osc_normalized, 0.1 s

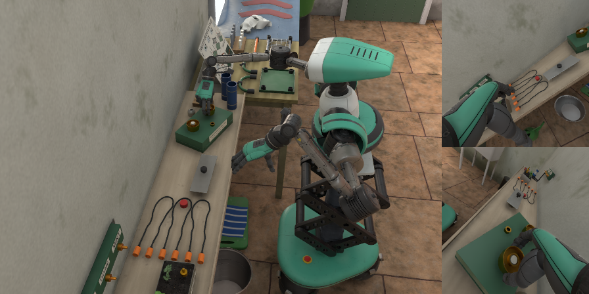R 613 -190 93, 1 -1 -100, 11 99 -1, 53, tips 15 7 125, 24 75 125, 7 75 125, -10 43 56, -22 42 51. L 350 429 336, 0 0 -100, -100 1 0, 96, tips 15 12 123, 21 -106 124, 4 -106 125, -13 -107 122, -28 -104 102. Base. Camera 289 1436 1316, 12 -74 -66, -99 -15 -2

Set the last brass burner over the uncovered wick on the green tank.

[0.004, 0.004, 0.001, 0.008, 0.006, -0.290, 0.20, 0.000, 0.000, 0.000, 0.000, 0.000, 0.000, 0.000, 0.000, 0.000, 0.000, 0.000, 0.000, 0.000, 0.000, 0.000, 0.000, 0.000, 0.000, 0.000, 0.000, 0.000, -1.00, 0.000, 0.000, 0.000, 0.000, 0.000, 0.000, 0.000, 0.000, 0.000, 0.000, 0.000, 0.000, 0.000, 0.000, 0.000, 0.000, 0.000, 0.000]
